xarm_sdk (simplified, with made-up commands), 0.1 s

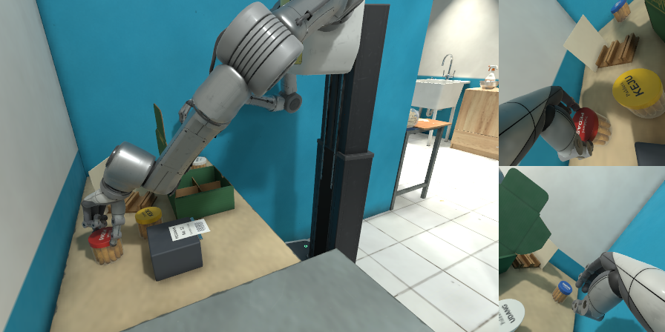R 482 -248 198, 45 12 -88, 85 23 47, 22, tips 15 31 134, 25 70 135, 7 70 135, -11 70 131. L 695 317 68, 16 15 -97, -73 69 -1, 37, tips 14 -21 134, 17 -101 137, 7 -47 77, -11 -44 69. Base. Camera 454 915 467, -18 -91 -38, -98 21 -2
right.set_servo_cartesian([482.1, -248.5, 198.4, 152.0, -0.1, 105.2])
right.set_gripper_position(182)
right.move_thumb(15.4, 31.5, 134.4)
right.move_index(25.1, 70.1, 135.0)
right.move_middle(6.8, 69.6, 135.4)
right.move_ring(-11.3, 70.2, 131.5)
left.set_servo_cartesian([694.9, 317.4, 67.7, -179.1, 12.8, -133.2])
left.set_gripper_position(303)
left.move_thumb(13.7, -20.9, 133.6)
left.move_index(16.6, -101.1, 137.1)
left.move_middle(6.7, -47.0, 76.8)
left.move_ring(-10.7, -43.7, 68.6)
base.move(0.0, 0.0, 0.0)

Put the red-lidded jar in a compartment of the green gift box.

right.set_servo_cartesian([481.9, -248.3, 198.6, 152.0, 0.0, 105.2])
right.set_gripper_position(184)
right.move_thumb(15.6, 30.7, 134.5)
right.move_index(25.1, 71.0, 134.8)
right.move_middle(6.8, 69.7, 135.5)
right.move_ring(-11.2, 69.6, 131.5)
left.set_servo_cartesian([694.8, 317.1, 69.5, -179.2, 12.8, -133.2])
left.set_gripper_position(180)
left.move_thumb(14.2, -34.4, 131.1)
left.move_index(17.0, -88.4, 138.2)
left.move_middle(6.7, -47.0, 74.0)
left.move_ring(-10.7, -43.7, 65.6)
